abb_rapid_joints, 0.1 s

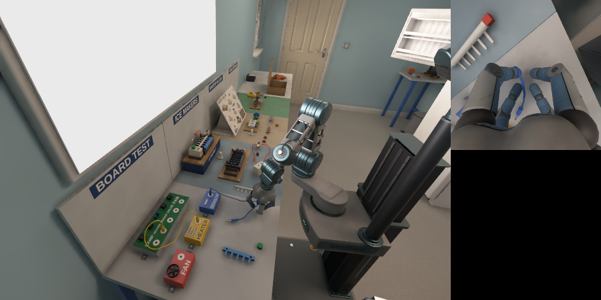R joints 48 -96 4 137 11 40 -47, 382 34 36, 10 -10 -99, 3 99 -10, 30, tips 0 -25 158, 23 0 157, 0 24 157, -23 0 157. Torso joints 541. Base. Camera 482 713 824, 8 -82 -57, -99 -11 2
MoveAbsJ [48.4,-96.1,3.8,136.8,10.6,39.6,-47.4], vmax, fine, tool0;
g_MoveTo 29.9;
Set_thumb [0.0,-24.9,157.7];
Set_index [23.3,0.0,157.4];
Set_middle [0.0,24.0,157.4];
Set_ring [-23.4,0.0,157.4];
Set_torso [541.3];
Set_base [0.0,0.0,0.0];

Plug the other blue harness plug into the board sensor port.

MoveAbsJ [48.4,-96.1,3.3,136.7,10.7,40.1,-47.5], vmax, fine, tool0;
g_MoveTo 28.7;
Set_thumb [0.0,-23.7,157.5];
Set_index [23.7,0.0,157.5];
Set_middle [0.0,23.9,157.1];
Set_ring [-23.8,0.0,157.6];
Set_base [0.1,0.0,0.0];
